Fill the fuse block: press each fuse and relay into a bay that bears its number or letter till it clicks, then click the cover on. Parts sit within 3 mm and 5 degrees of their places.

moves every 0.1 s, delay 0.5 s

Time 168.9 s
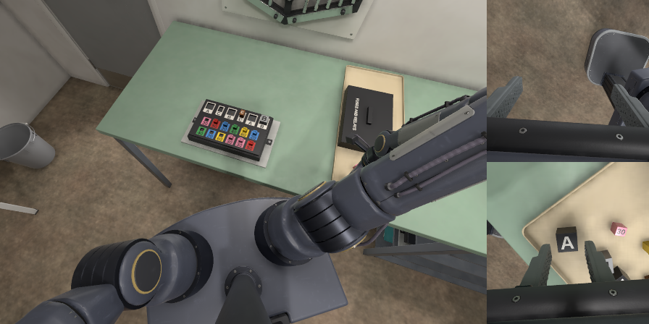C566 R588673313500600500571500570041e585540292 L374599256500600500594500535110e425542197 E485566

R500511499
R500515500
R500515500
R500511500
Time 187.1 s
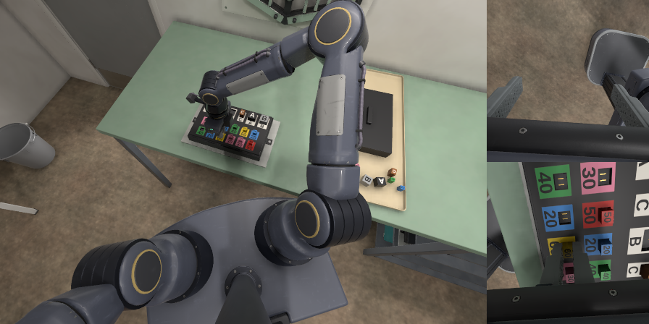C566 R478671356500600500533500594011e542569347 L374599256500600500594500535110e426542197 E485566

R501497500500500500514
hold
hold
R501498499
R501498499
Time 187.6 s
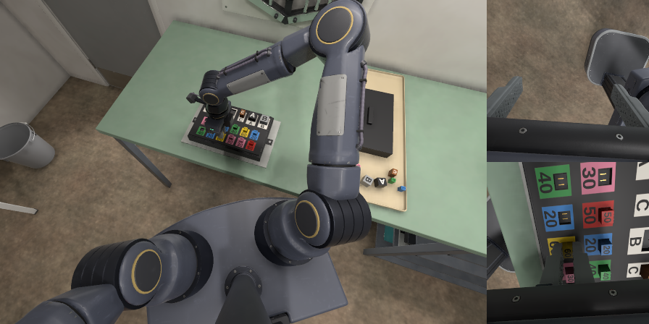C566 R479671355500600499533501594011e543568345 L374599256500600500594500535110e426542196 E485566

R501486499
R502472499500500500516
R510469496e516483489
R522475493500501500500e523483487
R541487490500503500500e534482483
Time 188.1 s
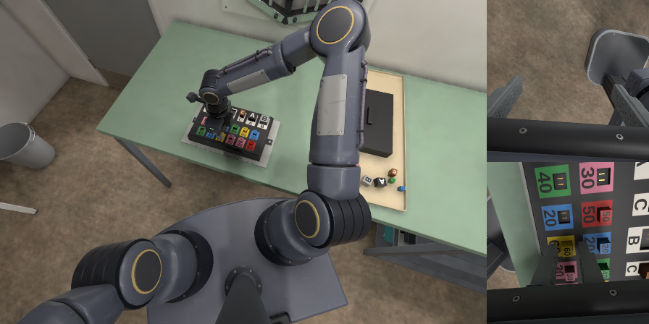C566 R479671355500600499533501594025e543568345 L374599256500600500594500535110e426542197 E485566

R556496486500504500500e542480478
R564503483500504500500e545481474
R565505482500504500500e542482470
R566506481500504500500e540483466
